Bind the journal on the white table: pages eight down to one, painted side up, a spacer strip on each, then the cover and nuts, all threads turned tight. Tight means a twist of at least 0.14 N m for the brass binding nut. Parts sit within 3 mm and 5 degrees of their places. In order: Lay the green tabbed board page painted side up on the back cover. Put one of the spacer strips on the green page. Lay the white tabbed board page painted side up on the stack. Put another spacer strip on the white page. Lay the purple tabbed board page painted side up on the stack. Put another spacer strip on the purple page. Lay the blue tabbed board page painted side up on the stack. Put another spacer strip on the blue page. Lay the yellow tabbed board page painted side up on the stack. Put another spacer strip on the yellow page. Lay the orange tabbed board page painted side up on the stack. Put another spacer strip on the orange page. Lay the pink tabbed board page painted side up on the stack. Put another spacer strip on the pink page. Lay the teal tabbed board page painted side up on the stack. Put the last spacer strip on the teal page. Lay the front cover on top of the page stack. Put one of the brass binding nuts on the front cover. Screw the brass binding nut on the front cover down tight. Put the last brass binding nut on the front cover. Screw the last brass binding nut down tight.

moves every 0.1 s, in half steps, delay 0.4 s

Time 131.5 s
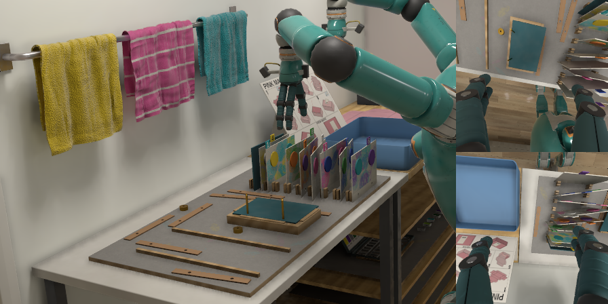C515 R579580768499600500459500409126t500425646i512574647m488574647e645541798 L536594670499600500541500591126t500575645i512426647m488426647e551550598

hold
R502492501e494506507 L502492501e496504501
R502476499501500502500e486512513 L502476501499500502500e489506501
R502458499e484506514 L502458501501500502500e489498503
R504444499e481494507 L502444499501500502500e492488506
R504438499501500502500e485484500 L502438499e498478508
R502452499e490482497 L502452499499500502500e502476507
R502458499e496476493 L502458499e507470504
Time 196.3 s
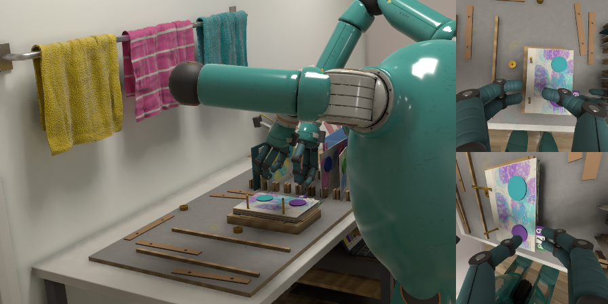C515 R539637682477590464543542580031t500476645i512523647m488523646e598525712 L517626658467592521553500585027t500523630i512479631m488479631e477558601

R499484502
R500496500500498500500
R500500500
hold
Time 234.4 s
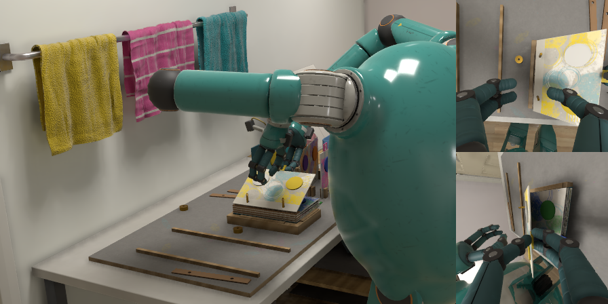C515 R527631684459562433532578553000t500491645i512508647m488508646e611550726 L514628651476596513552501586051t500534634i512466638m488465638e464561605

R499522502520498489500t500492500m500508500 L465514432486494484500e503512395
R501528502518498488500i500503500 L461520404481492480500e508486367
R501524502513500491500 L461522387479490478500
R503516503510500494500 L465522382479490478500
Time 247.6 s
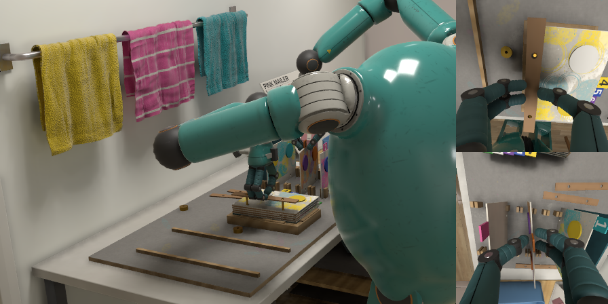C515 R547626720492600504408491538009t500487645i512513647m488512647e614527719 L513642658499600500551500586015t500516629i512484631m488484630e466591600

L500506500
L500512500
L500520500
L500526500
L500522500
L500512500
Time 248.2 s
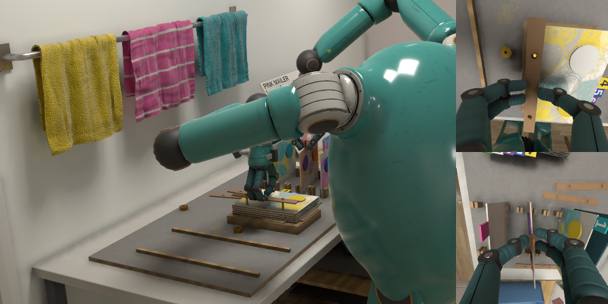C515 R547626720492600504408491538009t500487645i512513647m488512647e614527719 L513643658499600500551500586015t500516629i512484631m488484630e466592600

hold
hold
L500500500
hold
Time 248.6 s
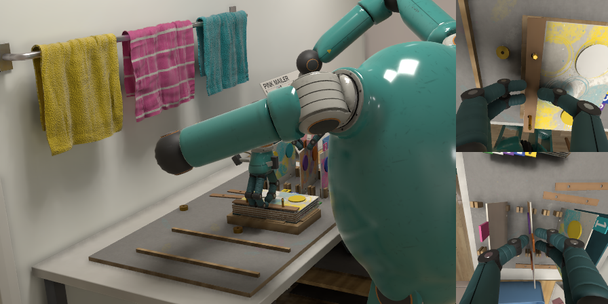C515 R547626720492600504408491538009t500487645i512513647m488512647e614527719 L513648658499600500551501586015t500516629i512484631m488484630e467594599

Rt500504500i500496500m500496500 Lt500496498i500504499m500503499
Rt500505500i500495500m500495500 Lt500499500i500501500m500501500
Rm500495500 Lt500501500i500499500m500499500
Rt500505500i500495500m500495500 Lt500502500i500498500m500497500
Rt500501500i500499500m500499500 Lt500504500i500496500m500496500
Rt500509496i500493497m500493497 Lt500505500i500495500m500496500
Rt500518490i500486493m500486493 Lm500497500
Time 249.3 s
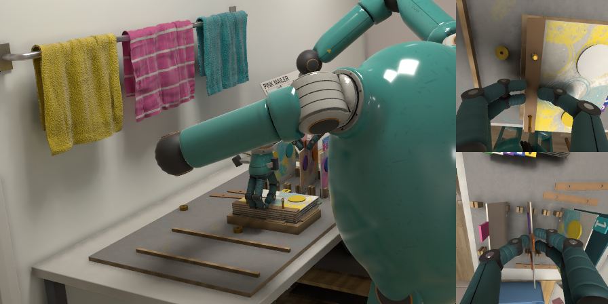C515 R547626720492600504408491538004t500489645i512510647m488510647e614527719 L513648658499600500551500586015t500516629i512484631m488484630e467594599

Rt500524485i500482490m500481489 Lt500503500
Rt500522486m500482490
Rt500522487i500482491m500481490
hold
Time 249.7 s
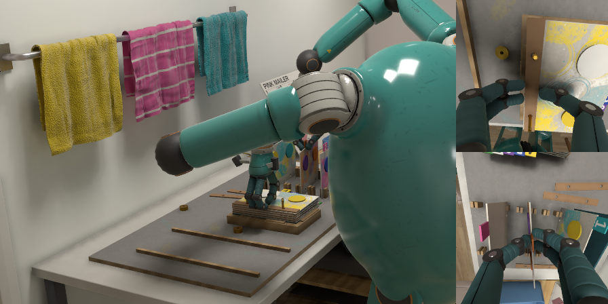C515 R547626720492600504408491538000t500491646i512508647m488508647e614527719 L513648658499600500551500586021t500519630i512481631m488481631e467594599

R500490500 L500494500
R500476500 L500486500
R500454500e513478491 L502472501503500503500
R500434500e520468487 L504460499506500508500
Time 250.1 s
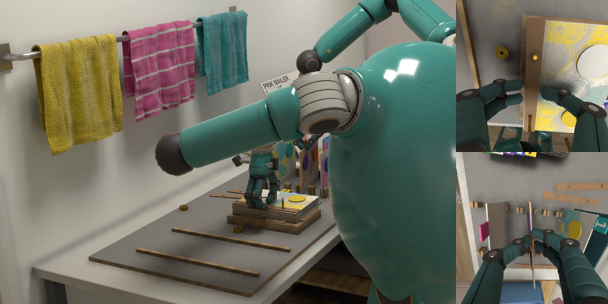C515 R547626720492600504408491538000t500493644i512506646m488507646e614527719 L513648658499600500551500586026t500522629i512479631m488479631e467594599

R500408500e528462483 L507446496510502517500e494458521
R499392502e530460481 L510438494514502525500e493434533
R499380502e529458477 L512438495517504528500e497424539
R500380500e525462476 L512448495517504528500e505432541
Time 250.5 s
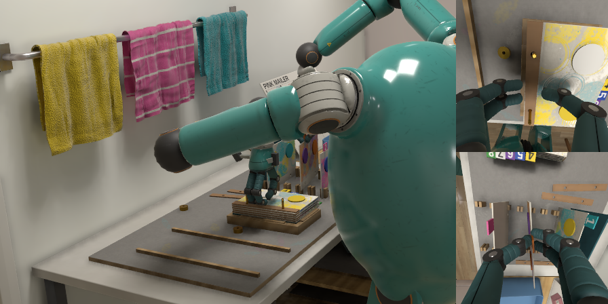C515 R547619720492600504408491538000t500493644i512506646m488506646e616525718 L513643658498600502551500586026t500522629i512479631m488479631e466593600

R499376502e522464475 L509462498512502522500e509448536
R500382500498502499500e515468477 L507478498508500515500e507466527
R496398499493508502500e510474480 L502490499
R493418496488516505500 L500496500
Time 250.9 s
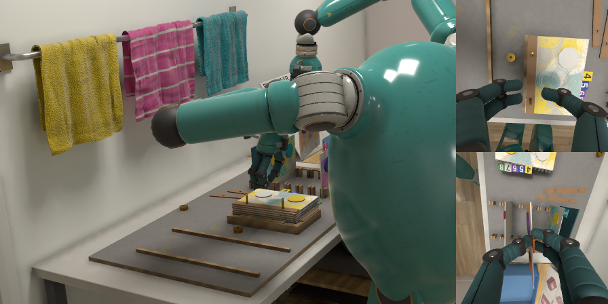C515 R547592720492600504408491538000t500493644i512507646m488506646e624514713 L515629657477596515553499585026t500522629i512479631m488479631e466577608

R490454491479530507500
R487484486471544508500
R484514483460554508500
R481528480455560506500e507522519
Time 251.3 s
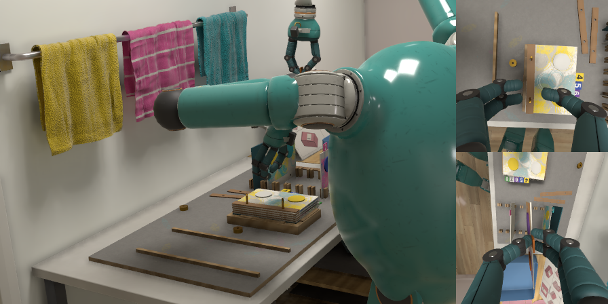C515 R546572719490600500410491542000t500493644i512507646m488506646e626509709 L516626657471594519553500585026t500522629i512479631m488479631e467573612

R481536480451562503500e505524520
R481540478450558500500e504528522
R481556478447556496500
R481568478446554491500
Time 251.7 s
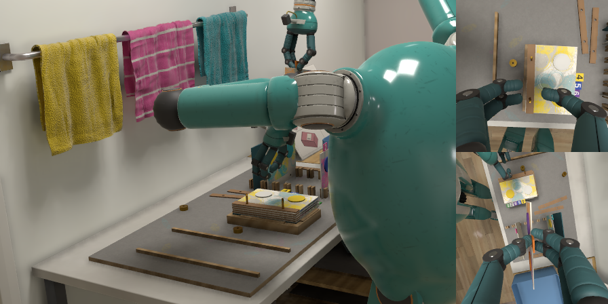C515 R543570715482596481429500571000t500493644i512507646m488506646e627511711 L516626657471594518553500585026t500522629i512479631m488479631e466573612

R481588480444552486500
R479602479442550486500e487570538
R479610478441546481500e480578536
R482610476439542479500e476588535
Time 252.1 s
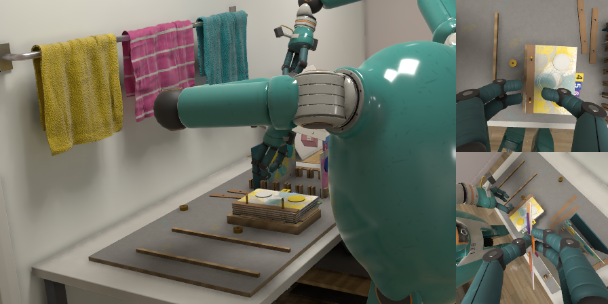C515 R538582709468583454470537588000t500493644i512507646m488506646e628520718 L516626657471594518553500585026t500522629i512479631m488479631e467573612

R480604476444536478500e473592528
R478594473452528480500e471588521
R476574466465520486500e472570511
R477558462478512490500
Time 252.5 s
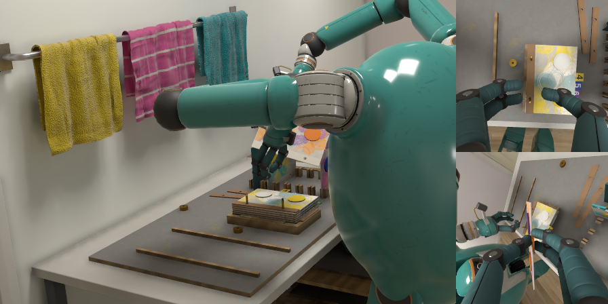C515 R534601705460566436503570571000t500493644i512507646m488506646e625532724 L516626657471594518553500585026t500522629i512479631m488479631e467573612

R475534462491506495500
R480524467
R486514477500500500500
R492508485
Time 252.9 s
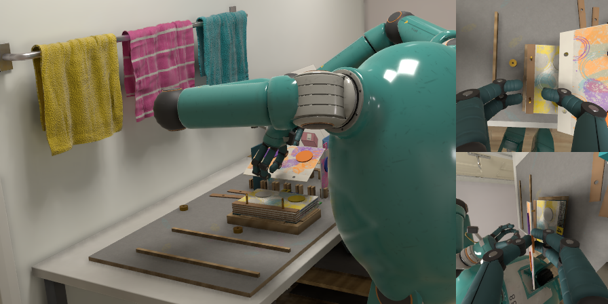C515 R529619698455549426525587542000t500493644i512507646m488506646e618550728 L516626657471594518553500585026t500522629i512479631m488479631e467573612

R496502493
R499500498
hold
hold
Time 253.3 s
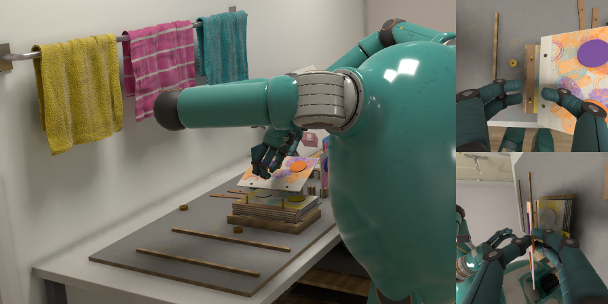C515 R525624692454548425527588540000t500493644i512507646m488506646e614555728 L516626657471594518553500585026t500522629i512479631m488479631e467573612

hold
R496502493499500502500
R490504483501498504500
R488506478501498504500
R489508480
R491510487499500502500
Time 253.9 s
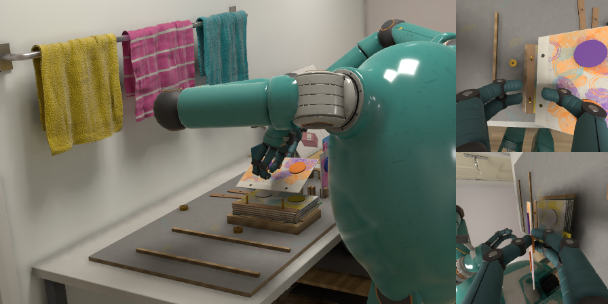C515 R524624691454548425526588540000t500493644i512507646m488506646e613555728 L516626657471594518553500585026t500522629i512479631m488479631e467573612

R496512493
R499512498
R500512500
R500512500
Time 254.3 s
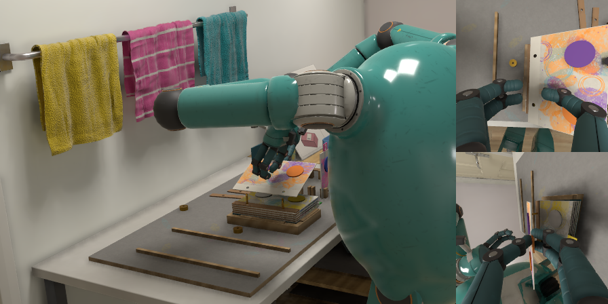C515 R522625688454547425524588541000t500493644i512507646m488506646e612557728 L516626657471594518553500585026t500522629i512479631m488479631e467573612

R500514500
R500514500
R500510500
hold
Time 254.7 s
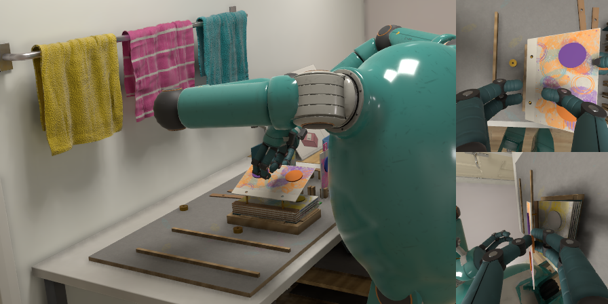C515 R521628687454547425523588541000t500493644i512507646m488506646e611559728 L516626657471594518553500585026t500522629i512479631m488479631e467573612

hold
R500500500
hold
hold
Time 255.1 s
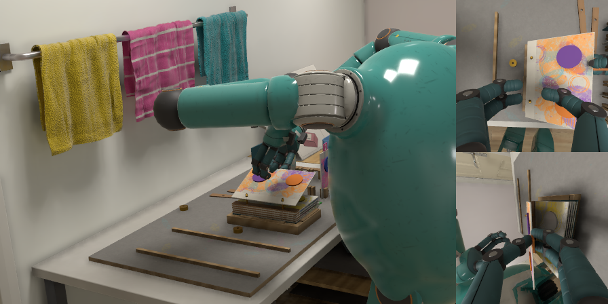C515 R521631687454547425523588541000t500493644i512507646m488506646e611561728 L516626657471594518553500585026t500522629i512479631m488479631e467573612

R500504500e494494498
R500508500e494498498
R500508500
R500508500
R500506500
hold
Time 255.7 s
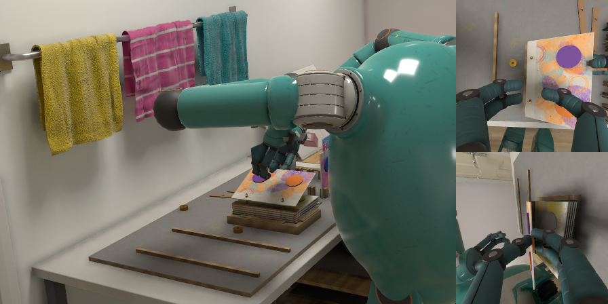C515 R521631686454547425523588541000t500493644i512507646m488506646e610561727 L516626657471594518553500585026t500522629i512479631m488479631e467573612

hold
R501506502510500494500t500516491i500486493m500485493
R503514503520500487500t500506498i500495498m500495498
R503522505533500480500t500499500i500501500m500501500
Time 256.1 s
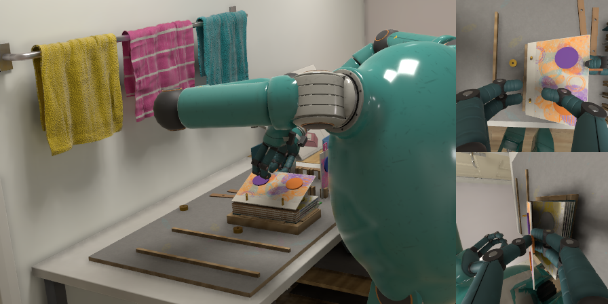C515 R521633686454547425523588541000t500493644i512507646m488506646e609562727 L516626657471594518553500585026t500522629i512479631m488479631e467573612

R506530508539500473500t500498500i500502500m500502500
R507526512536500477500t500497499i500503499m500503499
R507520512525500484500t500496499i500503499m500503499
R507508510515500492500t500487500i500512499m500512499
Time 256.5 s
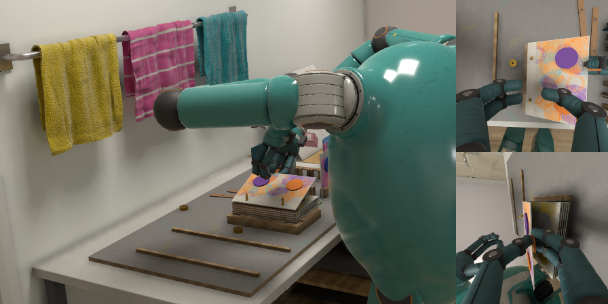C515 R522634687456554428527584547000t500493644i512507646m488507646e608558727 L516626657471594518553500585026t500522629i512479631m488479631e467573612

R506500508t500484501i500516500m500515500
R504496507t500487501i500512501m500512500
R504492507t500495501i500505501m500505501
R503468505502498499500
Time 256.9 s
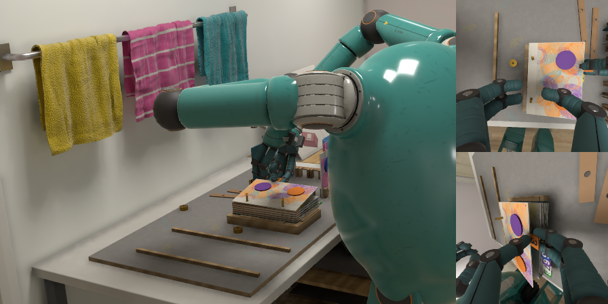C515 R523641690466577445539564566006t500488644i512511646m488512646e599546720 L516626657471594518553500585026t500522629i512479631m488479631e467573612

R502440501509494498500i500499500m500499500e500438479
R499410498525482499500t500501500e489398451
R497398495540470497500
R495414495538472496500
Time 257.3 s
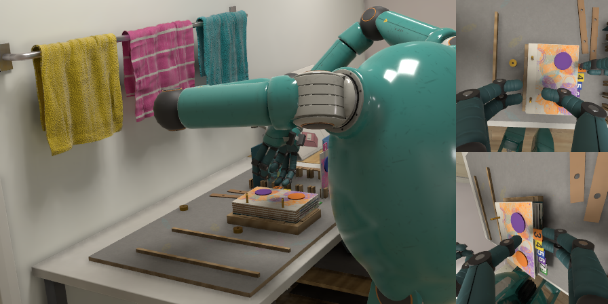C515 R524640691467578447540563567033t500475645i512524647m488524646e599545721 L516626657471594518553500585026t500522629i512479631m488479631e467573612

R499448496526480495500
R500478500512490495500
R499492502
R499500502500500500500
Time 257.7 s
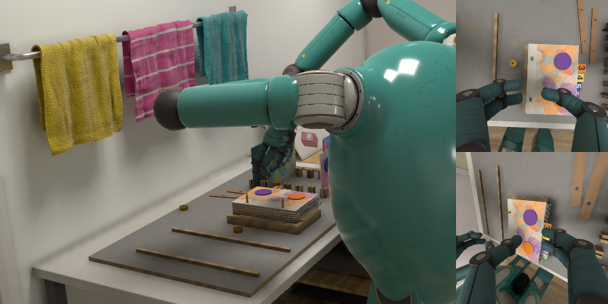C515 R525623692473586457531550581031t500475646i512523647m488523646e598525711 L516626657471594519553500585026t500522629i512479631m488479631e467572612

hold
R502498501502498501500t500505500i500496500m500496500 L499500502
R511496505505490504500t500508500i500492500m500493500 L494506515499500498500e499486502
R523490513511478505500t500507498i500495499m500495499 L487514532497498495500e499478504
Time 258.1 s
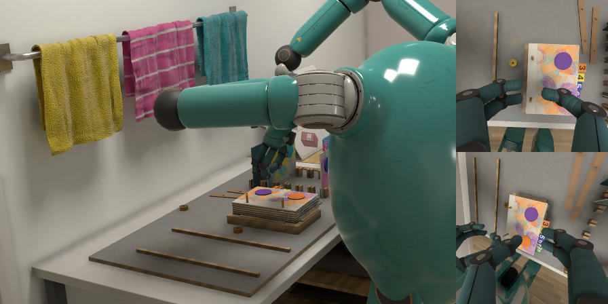C515 R525616692480592466525538589031t500476646i512523647m488523646e596518705 L516626657471594518553500585026t500522629i512479631m488479631e467573612

R547482526523458508500t500503500i500497500m500498500e543480510 L476522562496496491500e502492507
R565476535532438511500t500504500i500495500m500496500e566476516 L467532586495494488500e508510515
R576478540537428510500e574480519 L463538602494494486500
R581486544538422506500m500496500e577488522 L459542609492494483500
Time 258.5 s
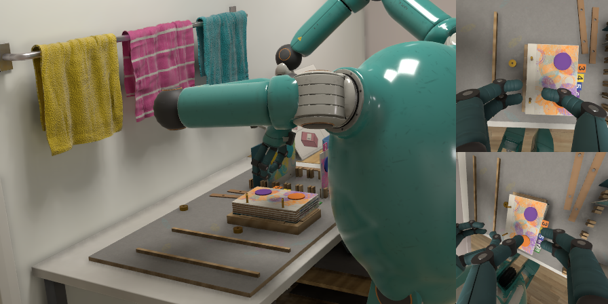C515 R526616692480592467521537591024t500479646i512521647m488520646e597517705 L516627658472594518553500585026t500522629i512479631m488479631e467572612

R581496544536420504500t500505498i500496499m500496499e572500524 L458542611492494483500
R579510543534422499500t500514494i500490496m500490496e567510527 L459542609494494486500
R568514538530432496500t500503499i500498499m500498499e559518527 L460538605495494488500
R557514533524444496500t500497502i500502501m500501501e547516519 L462534599495494488500
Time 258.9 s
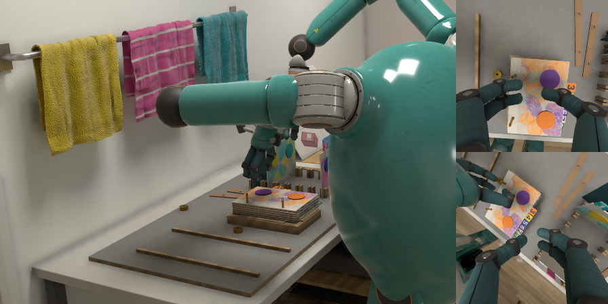C515 R538612699484597480480517597014t500484645i512515647m488516646e609513708 L509633675479597513550499587026t500522629i512479631m488479631e468572615

R542512522518458497500e533506509 L466530590495494488500
R529512514512474495500t500495502e517508507 L471530579496494491500
R516504509507484496500e515506506 L475520566498496493500
L483514547499498496500
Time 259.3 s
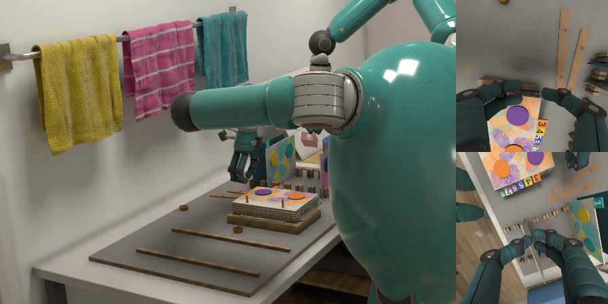C515 R555613708490599497431495572000t500494642i512508644m488509644e624514713 L501642698490599505545500589026t500522629i512479631m488479631e476578626

L490514526499500498500
hold
hold
hold
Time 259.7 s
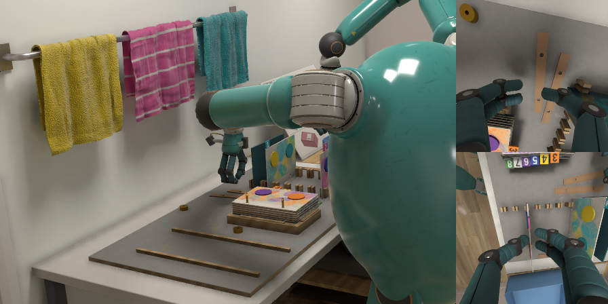C515 R562614712492600505415491553009t500486645i512513646m488512646e630516716 L494649715499600500541500591026t500522629i512479631m488479631e492581642

hold
hold
L504512499501498498500
L507528498
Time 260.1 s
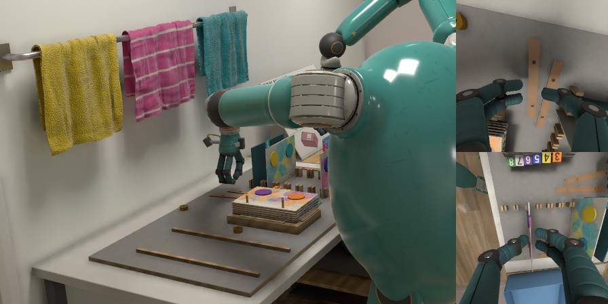C515 R562615712493600505415491553010t500486645i512513647m488512646e629516715 L494650718500600500542500591026t500522629i512479631m488479631e494581643

L507542498
L504548499
L502542499
L500528500
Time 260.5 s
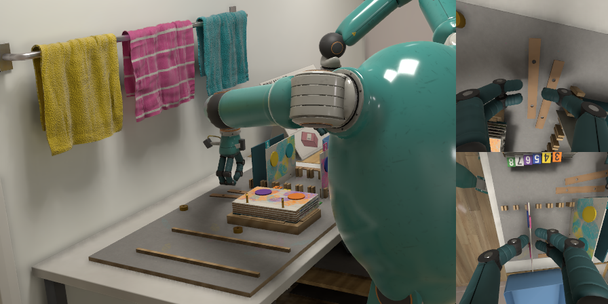C515 R562615712493600505416491553010t500486645i512513647m488512646e629516715 L494652717500600500541500591026t500522629i512479631m488479631e494583643

L498516499
L500508500
hold
hold
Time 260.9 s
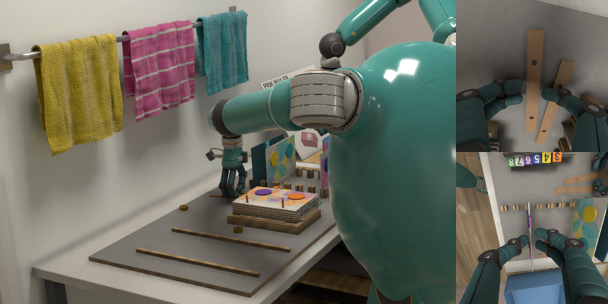C515 R562615712493600505416491553010t500486645i512513647m488512646e629516715 L495660717500600500541500591026t500522629i512479631m488479631e496586644

hold
Lt500495500i500504500m500504500
Lt500494500i500505500m500505500
Li500505500
L500502500t500496500i500505500m500505500
Li500505500m500505500
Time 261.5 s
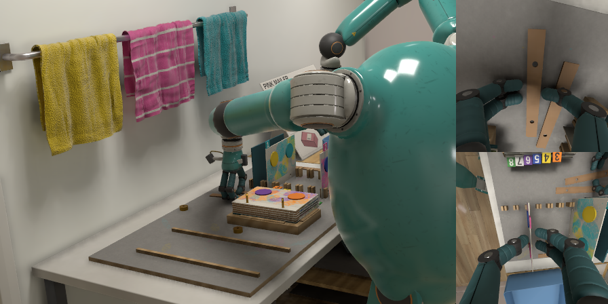C515 R562615712493600505416491553010t500486645i512513647m488512646e629516715 L495662717500600500541500591026t500522629i512479631m488479630e497587644

Lt500502500i500501500m500501500
Lt500500499i500502499m500501499
Lt500499498i500502498m500502498
L499498502m500501499
L500482500t500497499i500503499m500503499
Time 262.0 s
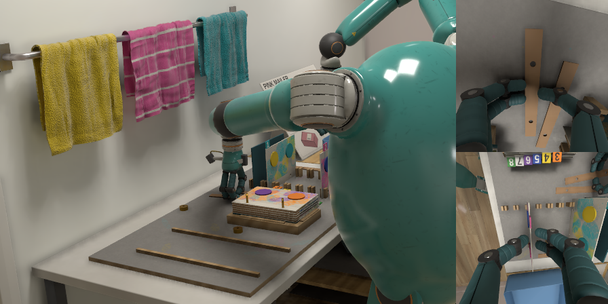C515 R562615712493600505416491553010t500486645i512513647m488512646e629516715 L495662717500600500541500591016t500517630i512484631m488484631e497587644

L501462496m500502500
L503436480t500497499
L509420461t500496498i500503499m500503499
L516422436498504499500t500495498i500504499m500504499
L522432415m500504498
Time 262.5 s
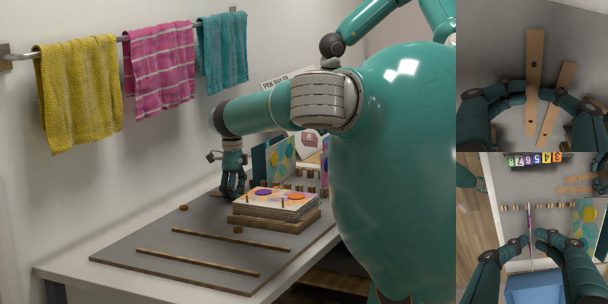C515 R562615712493600505416491553010t500486645i512513647m488512646e629516715 L495661717500600500541500591015t500517629i512485630m488485630e496587644

L524438401499506498500m500505498
L525440397499508498500i500505498
L526454391497508497500
L528474387496506499500t500494497
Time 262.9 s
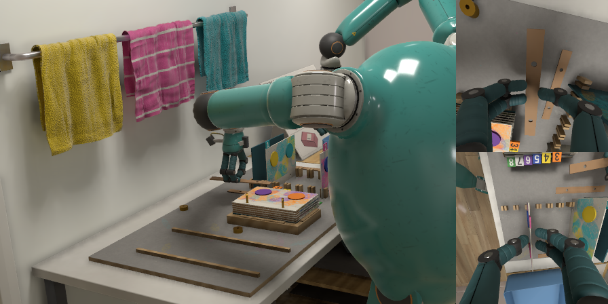C515 R562615712493600505416491553010t500486645i512513647m488512646e629516715 L497645710500600501542499591015t500517629i512485631m488485631e484579636

L528498385496506499500
L529516381497508497500
L527524389499508498500
L524524401499506498500
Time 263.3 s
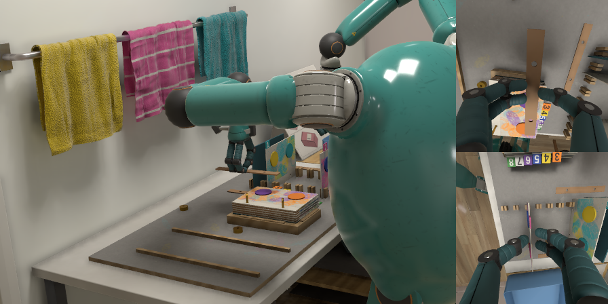C515 R562615712493600505416491553010t500486645i512513647m488512646e629516715 L503632685500600501547499588015t500517630i512485631m488485631e468573615

L518520428
L512514456498502499500
L506506479498502499500
L502502492
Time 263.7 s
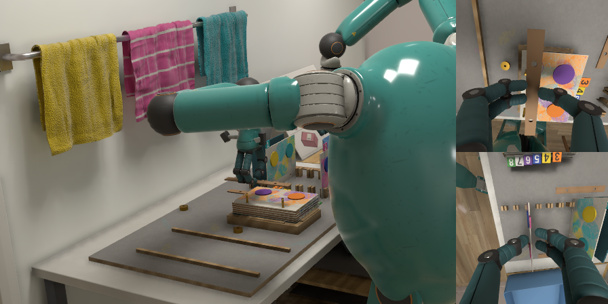C515 R562615712493600505416491553010t500486645i512513647m488512646e629516716 L508634663499600501551499586015t500517630i512485631m488485631e463574603

hold
hold
hold
R494504490 L500502506
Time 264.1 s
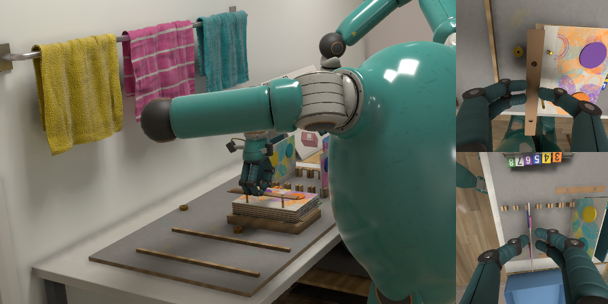C515 R562615712493600505416491553010t500486645i512513647m488512646e629516715 L510637652500600500553500585015t500517630i512485631m488485631e461575595

R488508482 L501502511
R485516479 L501504519
R486522482 L501506527
R493528488 L500508529501500502500
R499530496 L502508523
